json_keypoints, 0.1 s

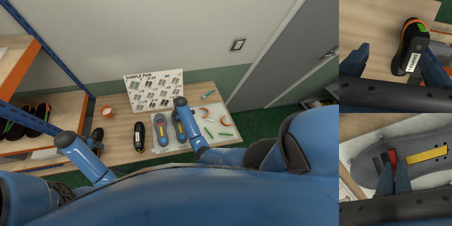R 478 -147 52, 0 0 -100, -99 12 0, 9. L 343 401 142, 9 6 -99, -1 100 6, 94. Base. Head -10 60. Camera 96 -11 852, 49 -9 -87, -18 -98 0
{"right": {"points": [478.8, -146.7, 172.5, 492.8, -148.5, 52.4, 464.0, -145.0, 52.5]}, "left": {"points": [332.0, 393.7, 261.3, 342.3, 458.3, 145.6, 342.9, 344.6, 138.3]}, "base": [0.0, 0.0, 0.000], "head": [-0.177, 1.049]}

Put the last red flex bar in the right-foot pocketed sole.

{"right": {"points": [477.7, -146.4, 167.1, 488.3, -147.8, 47.1, 468.4, -145.5, 47.0]}, "left": {"points": [331.7, 393.5, 261.5, 342.0, 458.1, 145.9, 342.6, 344.4, 138.5]}, "base": [-0.1, 0.2, 0.000], "head": [-0.179, 1.048]}
